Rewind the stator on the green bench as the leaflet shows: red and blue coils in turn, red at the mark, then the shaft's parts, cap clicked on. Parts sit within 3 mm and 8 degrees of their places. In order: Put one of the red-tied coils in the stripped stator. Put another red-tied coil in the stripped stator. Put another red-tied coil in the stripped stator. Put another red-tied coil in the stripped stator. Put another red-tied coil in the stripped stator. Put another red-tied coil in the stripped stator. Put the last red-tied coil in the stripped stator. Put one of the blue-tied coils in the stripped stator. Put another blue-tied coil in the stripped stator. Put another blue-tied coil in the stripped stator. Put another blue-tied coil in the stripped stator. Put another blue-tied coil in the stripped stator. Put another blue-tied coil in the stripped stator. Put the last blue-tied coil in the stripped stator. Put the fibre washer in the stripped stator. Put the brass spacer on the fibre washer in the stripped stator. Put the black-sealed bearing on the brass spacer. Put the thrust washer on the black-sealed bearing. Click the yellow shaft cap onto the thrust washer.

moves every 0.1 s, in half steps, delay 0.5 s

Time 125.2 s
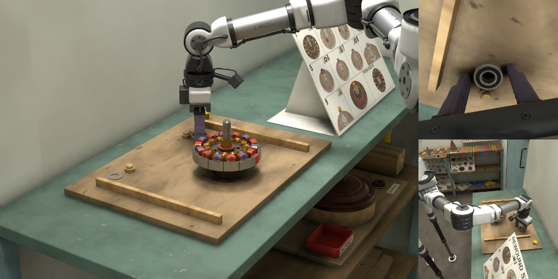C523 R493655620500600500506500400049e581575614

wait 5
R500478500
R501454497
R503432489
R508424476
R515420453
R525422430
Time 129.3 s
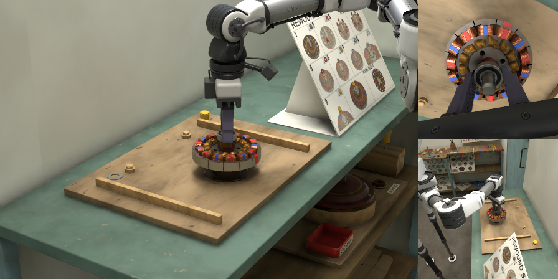C523 R508636576500600500506500400038e590566613

hold
hold
hold
hold
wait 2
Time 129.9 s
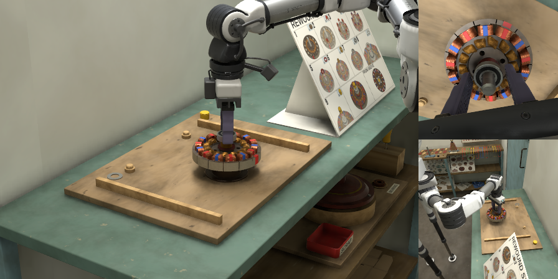C523 R508636576500600500506500400048e590566613

R500488500
R498478501
R488476500500498500500
R475484497500494500500
R449496494500490500500
R426506495500484500500
R405518491500480500500
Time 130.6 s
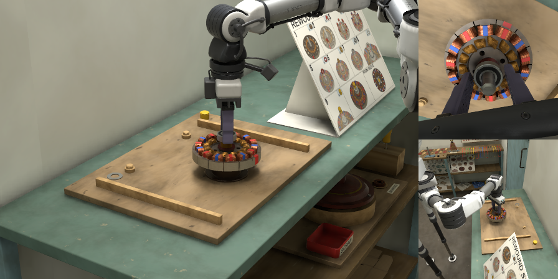C523 R508634576500600500506500400046e590565612

R392526490500476500500
R388534490500476500500
R386540491501474502500
R386544491501474502500
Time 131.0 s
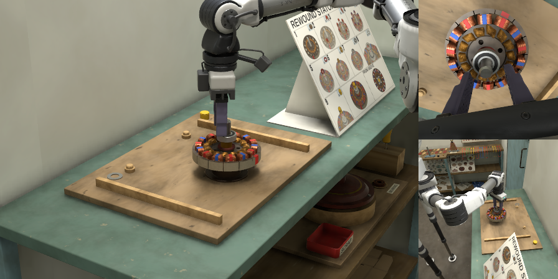C523 R501632575500600500510500401046e581565612

R386544491501476502500
R396542492501478502500
R410540493501480502500
R436532495501486502500
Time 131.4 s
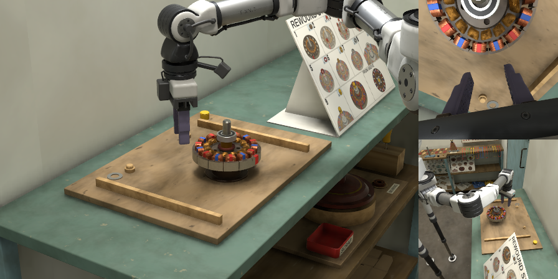C523 R479638574501600499526499404046e560571607

R458526498501492502500
R481514500501496502500
R493506500
hold
